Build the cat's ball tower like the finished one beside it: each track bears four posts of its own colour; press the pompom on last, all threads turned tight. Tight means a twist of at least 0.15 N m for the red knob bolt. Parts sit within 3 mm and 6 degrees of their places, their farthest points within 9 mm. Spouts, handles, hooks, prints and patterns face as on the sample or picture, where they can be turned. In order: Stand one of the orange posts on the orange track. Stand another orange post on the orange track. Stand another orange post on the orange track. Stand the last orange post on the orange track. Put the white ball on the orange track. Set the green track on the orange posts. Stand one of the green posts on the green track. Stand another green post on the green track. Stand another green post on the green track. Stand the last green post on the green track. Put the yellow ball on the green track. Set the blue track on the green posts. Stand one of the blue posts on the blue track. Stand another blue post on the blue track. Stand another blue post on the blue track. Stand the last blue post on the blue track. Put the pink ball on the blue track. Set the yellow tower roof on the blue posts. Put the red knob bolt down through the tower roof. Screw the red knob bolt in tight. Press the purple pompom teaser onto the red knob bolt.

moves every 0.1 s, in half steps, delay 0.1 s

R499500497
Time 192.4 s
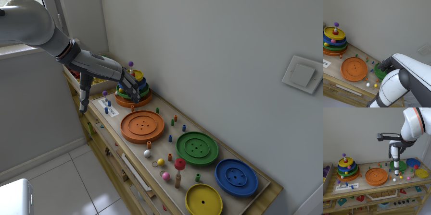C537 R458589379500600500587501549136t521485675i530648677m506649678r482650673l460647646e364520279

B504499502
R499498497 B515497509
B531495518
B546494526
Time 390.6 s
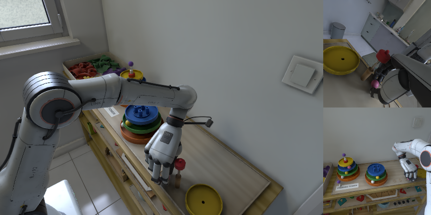C537 R507654352497599490449490414024t521543676i534587678m509589678r486557594l470555585e442556335

Rt501500500i500499500m499500500
Rt501504499i499498499m500499499r500500499l500500499
Rt501508498i499497499m500498499r500500496l500500496
Rt500510497i499495498m500496498l501500496
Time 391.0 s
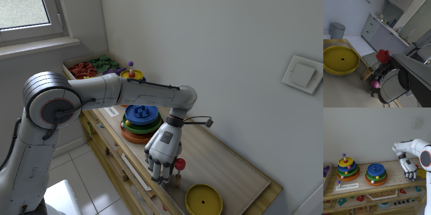C537 R507654352497599490449490414022t522543677i534586678m509588678r486557593l470555585e442556335

Rt500509498r500500496l501501496
Rt500509498i499494498m500495499r500500496l501501496
Rr500501496
Rt501509498i499495499m500496499r500501496l500501497
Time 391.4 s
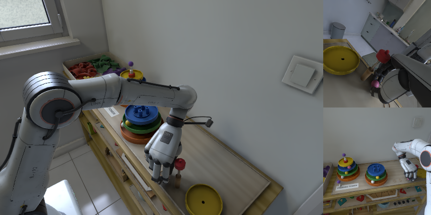C537 R507654352497599490449490414020t521545676i534585678m509587678r486557587l470556578e442556335

Rr500501496l500501497
R498486499
R498464499r500501497l500501497
R493450505499492502500
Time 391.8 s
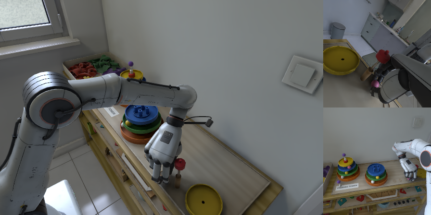C537 R507652352498599490449490414020t521544676i534585678m509587678r486558583l470558575e441556334

R487446516497480505500r499502498l500501498
R479452530495470509500
R474462540494466511500
R472470548494466511500r500502499
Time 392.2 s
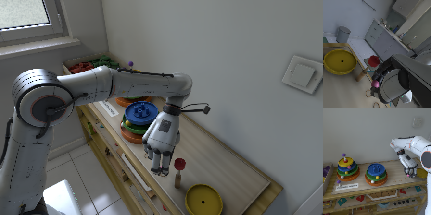C537 R504641357495599488465487407020t521545676i534585678m509587678r486559580l469559573e436554335

R471474550496466512500
R471476550496466512500
R471478550496466512500
R471476550497466510500
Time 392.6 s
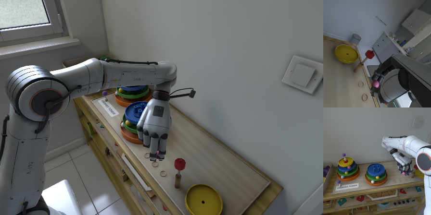C537 R498635368491598482491481402020t521545676i534585678m509587678r486561580l469559572e432554339

R471476550497464510500
R471476550497466510500
R471476550496466512500
R471476550496466512500
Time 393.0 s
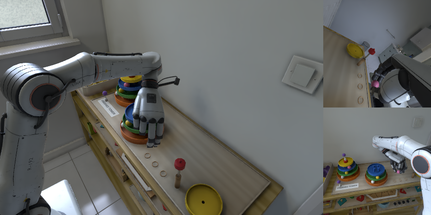C537 R493631377489597477514479403020t521545676i534585678m509587678r486561580l469559572e429554342

R471476550497466510500
R471476550497466510500
R469474549497466510500
R472476548497466510500
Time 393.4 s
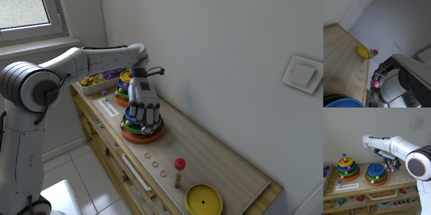C537 R485625390488595470544478413020t521545676i534585678m509587678r486561580l469559572e425555346

R472476548499466511500
R469476549498466512500
R469476549497466510500
R471486550497466510500
